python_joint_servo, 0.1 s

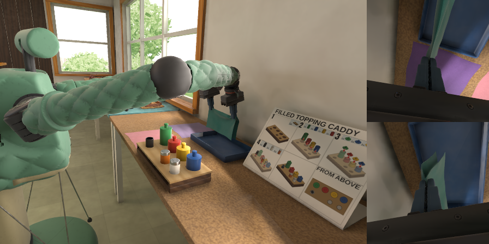R joints 119 43 -116 84 -78 75 -54, 936 -334 968, 25 0 -97, -97 -1 -25, 2. L joints 99 8 -84 68 83 -92 -30, 935 -134 968, 24 0 -97, -97 0 -24, 2. Torso joints 454. Base. Camera 216 -1124 1235, 46 84 -29, 89 -46 5
right.servo_j([2.075, 0.757, -2.024, 1.460, -1.358, 1.312, -0.942])
right.gripper.move(0.002)
left.servo_j([1.729, 0.141, -1.473, 1.195, 1.451, -1.614, -0.523])
left.gripper.move(0.002)
torso.move(0.454)
base.move(0.000, 0.000, 0.000)

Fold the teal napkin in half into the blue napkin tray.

right.servo_j([2.064, 0.777, -2.026, 1.439, -1.372, 1.302, -0.980])
right.gripper.move(0.003)
left.servo_j([1.732, 0.095, -1.490, 1.144, 1.444, -1.589, -0.525])
left.gripper.move(0.001)
torso.move(0.456)
